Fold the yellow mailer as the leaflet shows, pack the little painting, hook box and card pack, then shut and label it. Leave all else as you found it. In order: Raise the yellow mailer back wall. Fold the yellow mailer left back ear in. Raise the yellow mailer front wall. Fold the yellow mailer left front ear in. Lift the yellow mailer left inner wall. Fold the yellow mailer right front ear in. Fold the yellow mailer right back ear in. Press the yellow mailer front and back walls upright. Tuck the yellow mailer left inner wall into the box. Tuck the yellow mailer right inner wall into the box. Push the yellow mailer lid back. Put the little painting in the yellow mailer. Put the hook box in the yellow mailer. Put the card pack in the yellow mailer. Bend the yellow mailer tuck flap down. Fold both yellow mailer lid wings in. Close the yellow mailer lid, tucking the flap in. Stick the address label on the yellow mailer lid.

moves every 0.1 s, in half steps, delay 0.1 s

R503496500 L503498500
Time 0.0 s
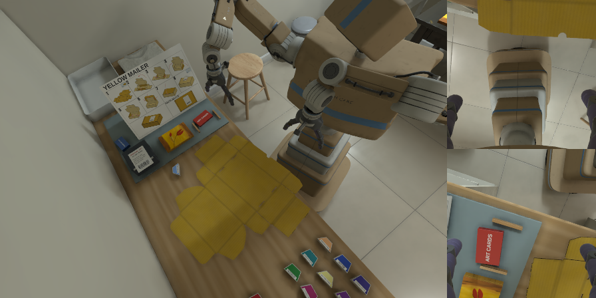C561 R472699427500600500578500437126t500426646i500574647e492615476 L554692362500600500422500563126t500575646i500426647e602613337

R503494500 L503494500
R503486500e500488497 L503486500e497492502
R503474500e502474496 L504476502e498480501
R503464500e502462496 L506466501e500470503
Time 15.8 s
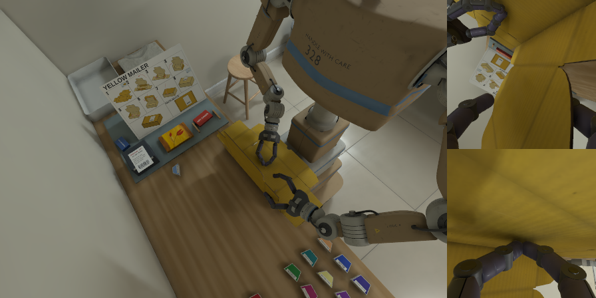C561 R519734356478560423596500473000t500495646i500506647e513673459 L522705320437534569450550430060t500538646i500462647e612642274

L556520533477520528500
L555528531477520528500
L552532528477518526500
L547538527478516524500t500499500
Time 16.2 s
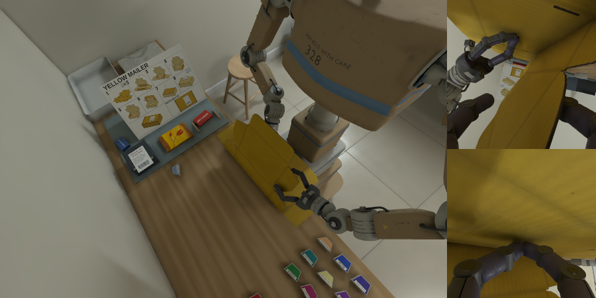C561 R520734356479560423596500473000t500496645i500505646e513673459 L534710327440533573431524432058t500536646i500462647e617643274

L525524516
L484484492509494488500
L443454469525480468500t500501500
L422450459534472459500
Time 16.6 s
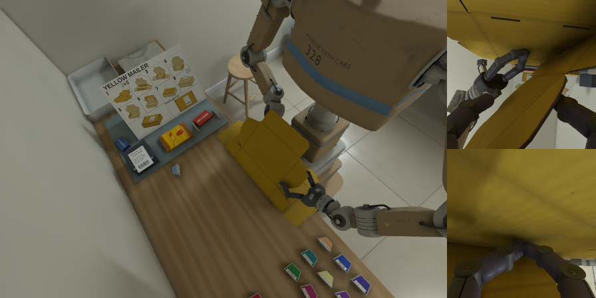C561 R520734356479560423596500473000t500496645i500505646e513673459 L538713329441534574426515434058t500536646i500462647e618644274

L416460457538468455500t500502500
L418478457538468458500
L418494457537464463500t500501500
L423510456537460463500
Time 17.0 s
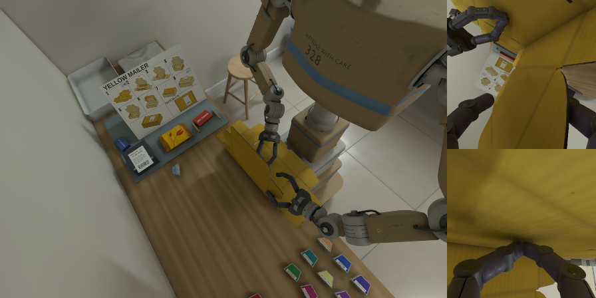C561 R519734356479560423596500473000t500496645i500505646e513673459 L521706319436534569452553430060t500538646i500462647e611643275

R497500502507494499500 L431528457539460465500
R489472493513480500500 L441546457539460465500
R483452485518466504500 L460546468531466471500
R478458482524452504500 L479528483518480484500
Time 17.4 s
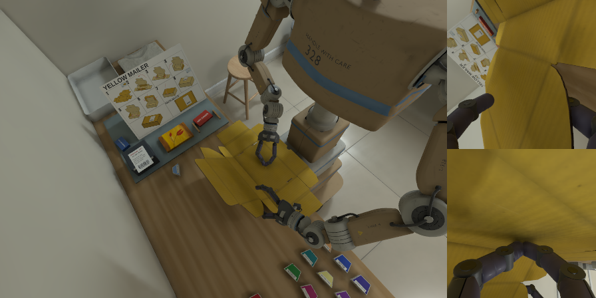C561 R519733355483564425598501479000t500496645i500505646e509671459 L506712309427533560489580441060t500538646i500462647e601650282

R478480484528444506500
R476492488529442505500
R475494487532442505500 L504496502498498501500
R476498486534442504500
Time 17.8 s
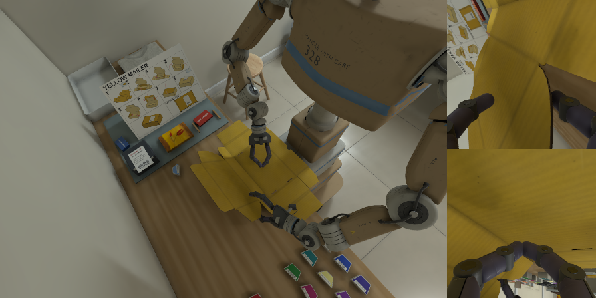C561 R514728351507576435598506517000t500496645i500505646e493661450 L503715306424534556499585448060t500538646i500462647e599652285

R479504486531446504500t500523485i500463473
R484520492525458503500t500517489i500471481
R489530499517474502500t500510493i500480488
R492528503t500503497i500489494
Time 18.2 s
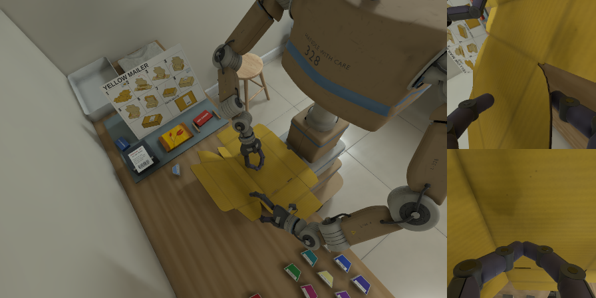C561 R510731349524588458585502552000t500496645i500506646e487652430 L503715306424534555500585448060t500538646i500462647e599652285

R495520506501496502500t500498500i500498499
Rt500502499i500494498
Rt500513494i500479489
Rt500523487i500467478
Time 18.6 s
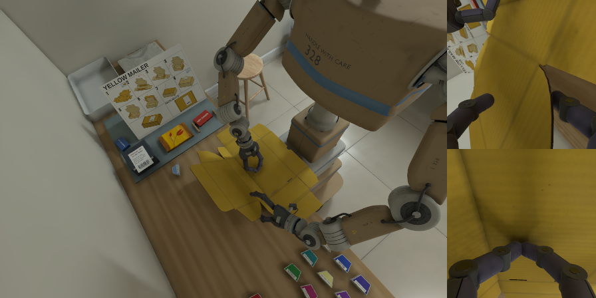C561 R510734348526589462582501557000t500493644i500505645e488651426 L503715306424534555499585447060t500538646i500462647e599652285

Rt500525485i500463474 L500498503
hold
Rt500524485 L502498503497502500500
L518510504484512502500
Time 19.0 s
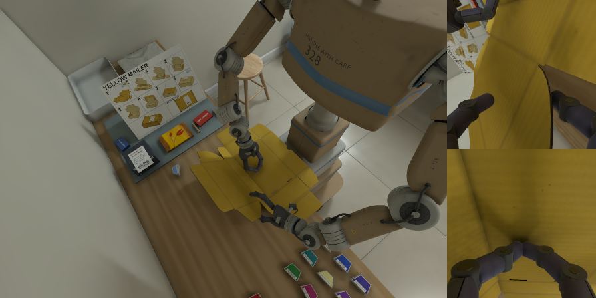C561 R510734348526589462582500557000t500495644i500505645e488651426 L503715306424534555499585447060t500538646i500462647e599652285

L539524505466526509500
Rt500525486i500462474 L549532507457534513500
L553534509454536513500
L555534508453536511500
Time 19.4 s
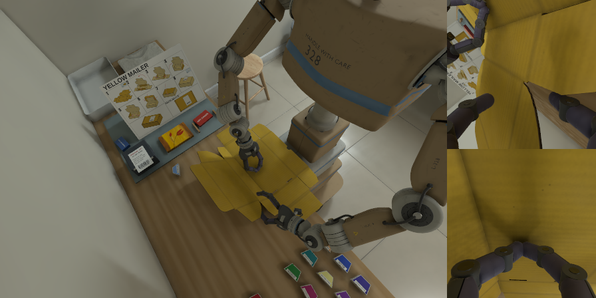C561 R509734348526589462582500557000t500496644i500505645e488651426 L512722307432543560482569430060t500538646i500462647e600649282

Rt500524485 L556532510455534510500
Ri500461473 L554520511461530508500
L551502513471522508500e522468473
L544484521476518508500e526464472
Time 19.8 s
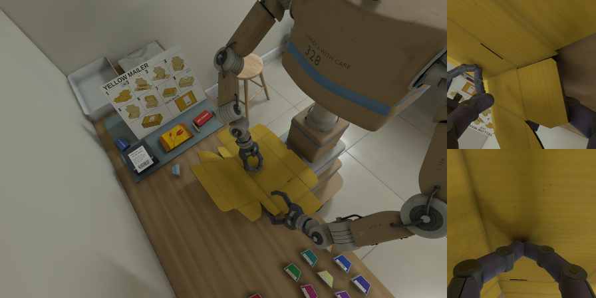C561 R509734348526589462582500557000t500496644i500506645e488651426 L523728309442557559460543419060t500538646i500462647e604644276

L538474529478516507500e529468475
L531474539478516507500e522474480
L526478546477518510500
L515484552477520510500
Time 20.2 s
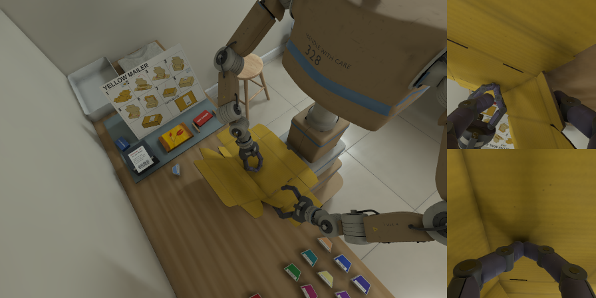C561 R509734348526589462582500557000t500496644i500506645e488650426 L531724314445563555450528418062t500540646i500462647e609639273

L504490558476520508500t500498500
L490498556481514505500
L481504553487506500500t500497500
L470508546492502496500
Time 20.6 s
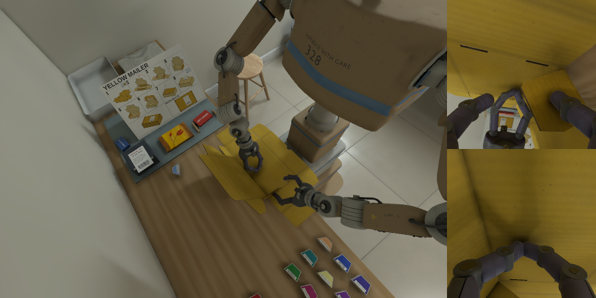C561 R509734348526589462582500557000t500496644i500506645e488651426 L531723326448569551438511422061t500540646i500462647e605638273

L461512538492502493500
L455518527494500495500
L456518519495500496500
L492484499498500501500
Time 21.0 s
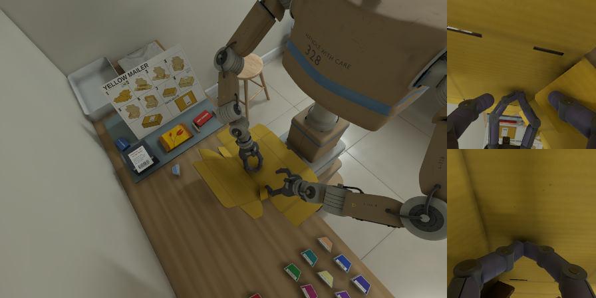C561 R509734348526589462582500557000t500496644i500506645e488651426 L523727333451573548438509422059t500537646i500462647e595641278

L531440484499502506500
L558432490486510511500t500501500
L565450515467518516500e538466473
L563466529456522519500t500501500e522480486
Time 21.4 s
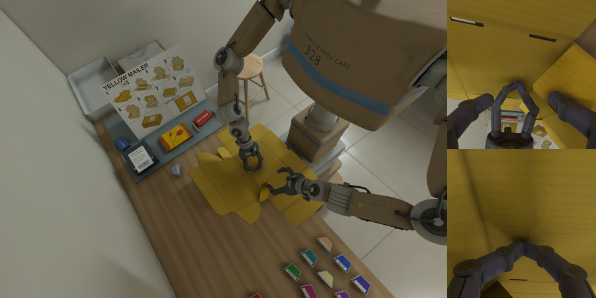C561 R509734348526589462582500557000t500496644i500506645e488651426 L528718331449573546435503424059t500537646i500462647e602636273

L557476534452522520500t500501500
L559486540449522519500
L560492547451522518500
L554504557461518515500
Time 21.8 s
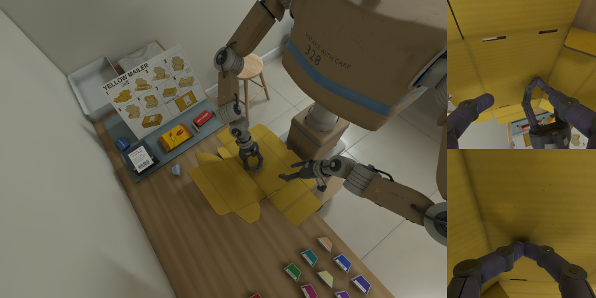C561 R509734348526589462582500557000t500496644i500506645e488650426 L543713339444579525425465443060t500538646i500462647e607639273

L545520561473512511500
L542534566479508509500
L541548575483504508500
L537552573488502507500
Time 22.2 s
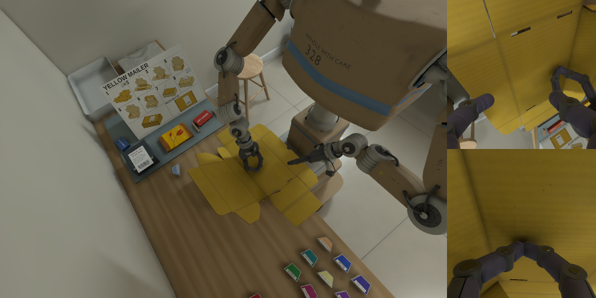C561 R509734348526589462582500557000t500496644i500506645e488650426 L551717350441579516424451457060t500538646i500462647e613654283

L521534547
hold
hold
L498498501
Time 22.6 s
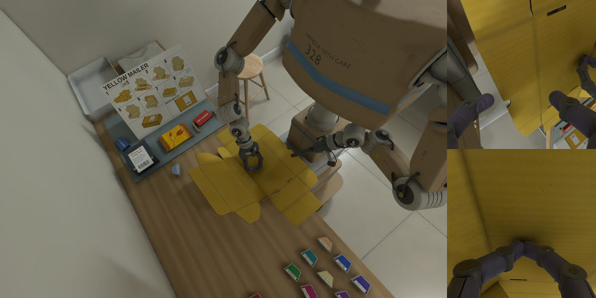C561 R509734348526589462582501557000t500496644i500506645e488650425 L556724360439578513425447461060t500538646i500462647e616666297

L500502503
L501522502e493498498
L501542502e490498497
L503548500
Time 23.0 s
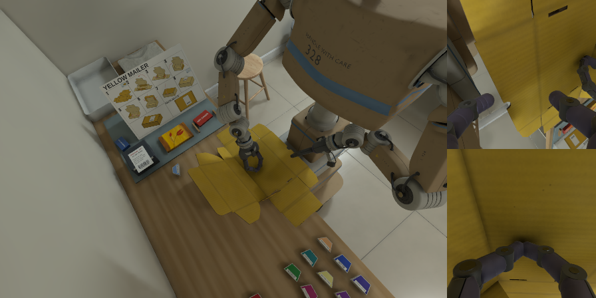C561 R509734348526589462582501557000t500496644i500506645e488650425 L556728360438578513425447461060t500538646i500462647e615666297

L499542496
L481522485
L463498475502500499500
L468472482505500496500
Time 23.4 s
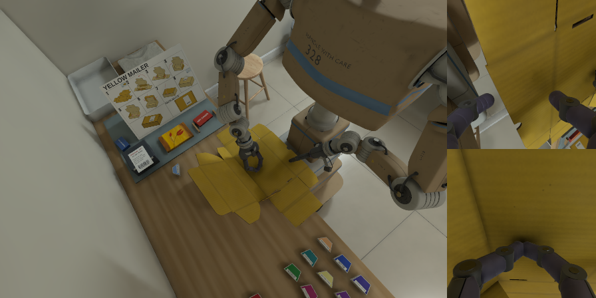C561 R509734348526589462582501557000t500496644i500506645e488650425 L554735358438577513425446461060t500538646i500462647e614666297

L477454490508498494500
L481446489512494493500
L476446486515494491500i500505500
L470452481517492489500i500508500
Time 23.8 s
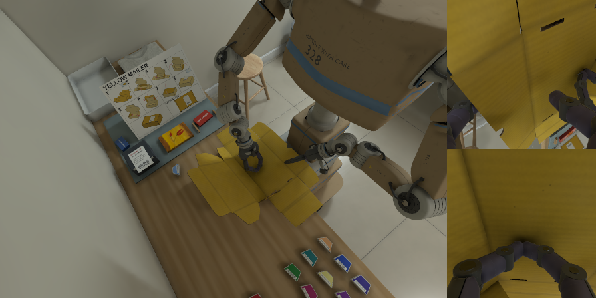C561 R509733348526589462582501557000t500496644i500506645e488650426 L549728355441579516424452456066t500538646i500456647e612660290

L463458473515490491500i500511500
L459468466514490489500i500513500
L457480465514492489500i500515499
L455490464509494493500i500517499
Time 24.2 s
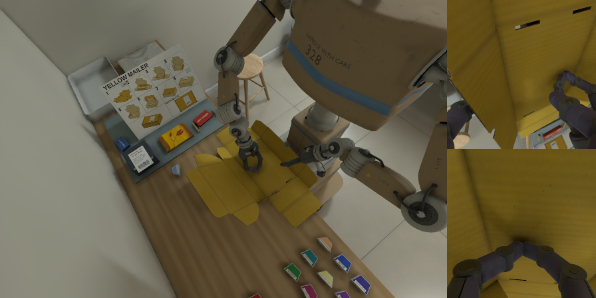C561 R509733348526589462582501557000t500496644i500505645e488650425 L543720349445581521424463447069t500538646i500453647e608652282

L454496467505496496500i500518498e467476490
L454506470i500517498e469482496
L466510479i500517498
L505496506498500501500
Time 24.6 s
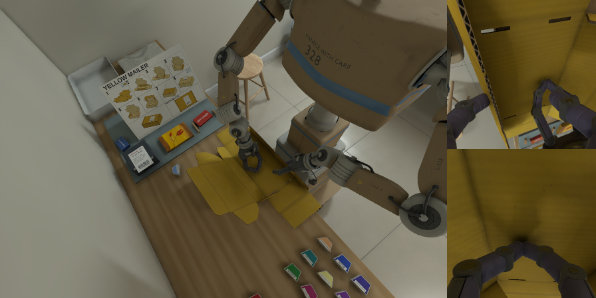C561 R509734348526589461582501557000t500496644i500505645e488651426 L534720342448582524424468443063t500538646i500459646e602647279

L543484532495502504500i500515498
L567496544491506507500
L573518529487506510500i500506499
L579536487491498505500i500502500
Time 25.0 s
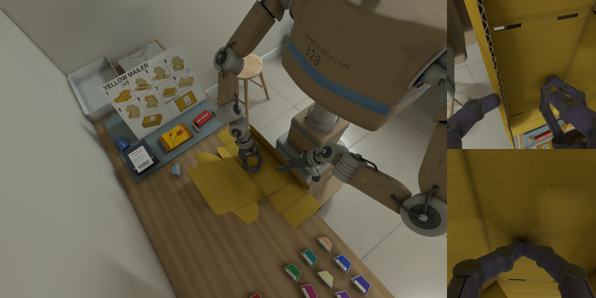C561 R509734348526589461582501557000t500496644i500505645e488650426 L540720347447582522424465446051t500538646i500471645e606650280

L575544444502484496500i500497501
L565540421515468486500i500491502
L553532421522462480500i500490501
L530516451516474485500i500491501
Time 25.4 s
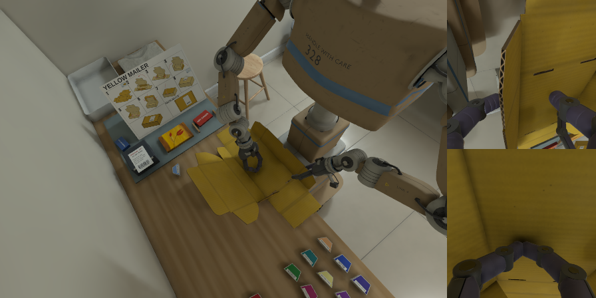C561 R509734348525589461582501557000t500496644i500505645e488650426 L556728337447583517429468438051t500538646i500471646e623650279

L509504485
L501498502
Li500499500
hold
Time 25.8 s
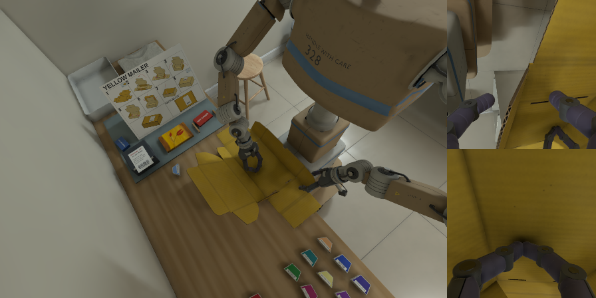C561 R509734348526589461582501557000t500496644i500505645e488650426 L560731331451585518435477428060t500538646i500462647e626646276

hold
L496490488
L489478466498502501500e494468479
L478470459497502502500e491466479
L469470471498500504500e489478486
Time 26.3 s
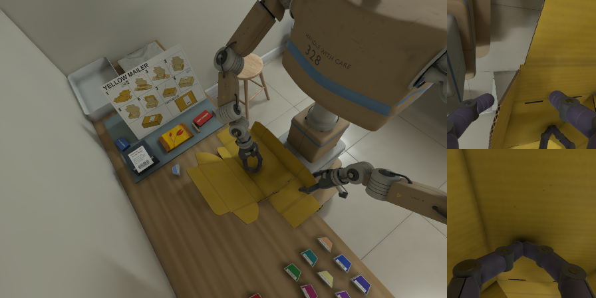C561 R509734348525589461582501557000t500496644i500505645e488650426 L558729327450585517435476428060t500538646i500462647e626643274

L459470484496498505500
L452474494495496506500
L448480505493494508500i500503500
L448486518495496506500
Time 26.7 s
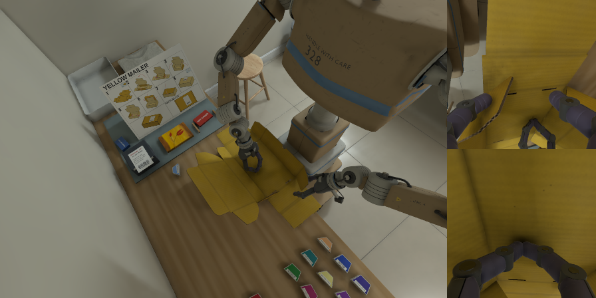C561 R509734348525589462582501557000t500496644i500505645e488651426 L550723322447584515436472428062t500538646i500460647e623640272

L452494530i500504500
L459502535502500499500
L468508543504502495500
L474512548505506491500
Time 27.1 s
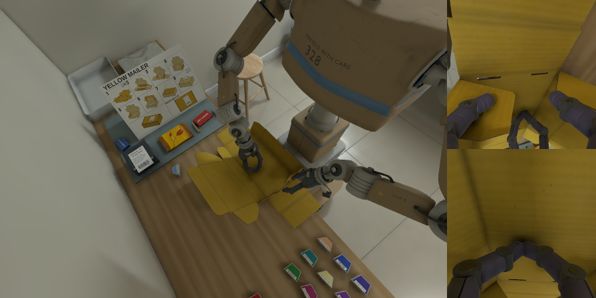C561 R509734348526589462582501557000t500496644i500505645e488651426 L540722327445583513438470428059t500538646i500463647e613644275

L485516552507506489500
L498520552507506489500
L504516538505506491500
L503506520i500499499
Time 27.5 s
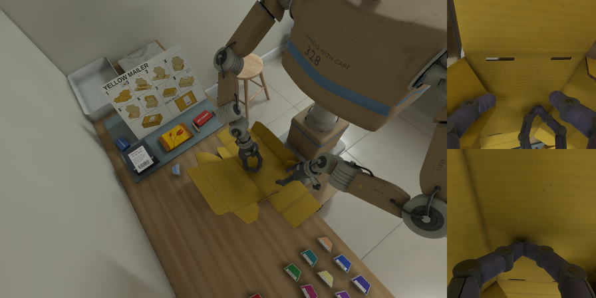C561 R509734348526589461582501557000t500496644i500505645e488651426 L537726337451585519433478429058t500538646i500464647e603648279

Li500498499
L501498502
Li500497500
hold
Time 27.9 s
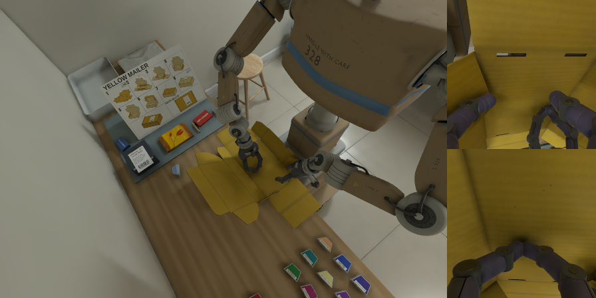C561 R509734348526589461582501557000t500496644i500505645e488651426 L537727340454586521432480430058t500538646i500464646e602648280

L510480487496496505500i500497501
L526450459491492512500
L544442436491492515500
L555458421493494511500e592450459
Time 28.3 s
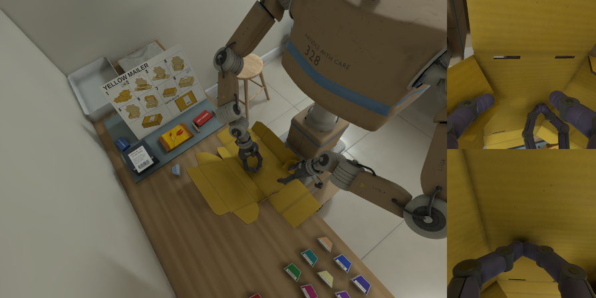C561 R509734348526589461582501557000t500496644i500505645e488651426 L540720333449584516435474428061t500538646i500461647e612644275

L568484422495502509500i500501500
L579508429491512512500i500501500
L585524436488516514500
L584530442488518514500
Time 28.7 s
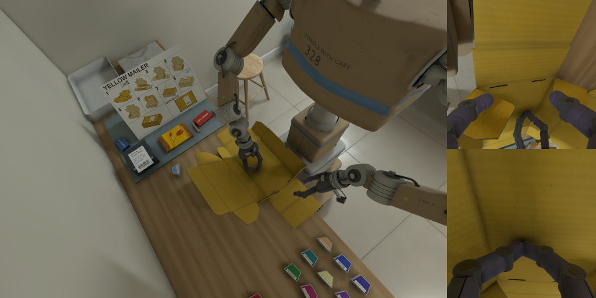C561 R509734348525589462582501557000t500496644i500505645e488651426 L555719317443581513435465433061t500538646i500461647e635635271

L571538455489516511500
L542548472493510508500
L520556487495504504500
L506556498498502501500
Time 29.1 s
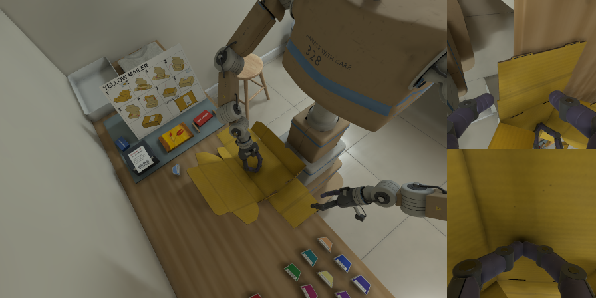C561 R509734348525589461582501557000t500496644i500505645e488651426 L567727309439578514432457441060t500538646i500462647e642634273

L492542496
L477518487
L467502480
L464496477e474498492
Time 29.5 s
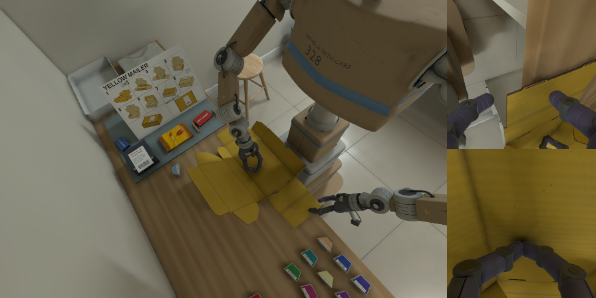C561 R509734348526589461582501557000t500496644i500505645e488651426 L566736306438577515431456442060t500538646i500462647e639639275

L471482482e481488489
L484456492e500474487
L493436501500498500500e515464486
L494430505502494499500
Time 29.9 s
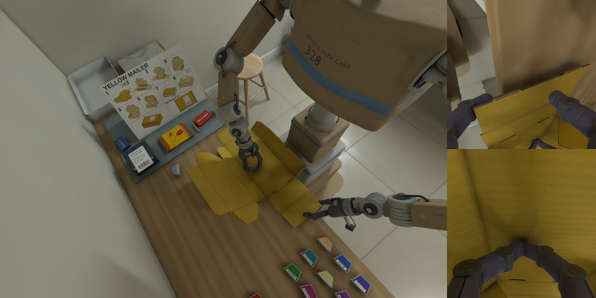C561 R509734348526589462582501557000t500496644i500505645e488650426 L560732303438577514431456442061t500538646i500461647e636636272

L489432509505482494500i500502500
L484432515513464487500i500503500
L479434522518452484500
L473440531519446482500
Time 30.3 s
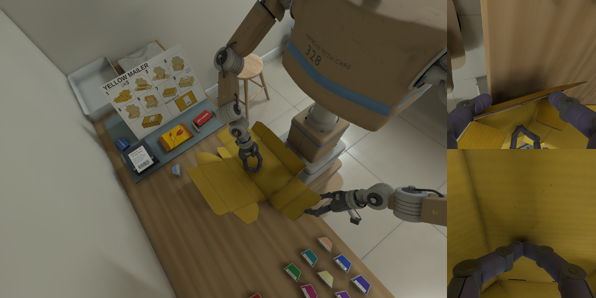C561 R509734348525589462582501557000t500496644i500505645e488651426 L558717305441581508441465427062t500538646i500460647e637629270

L471450538519450482500i500504499
L472460542518452484500
L472468542516454485500
L470476546516454485500e334486508
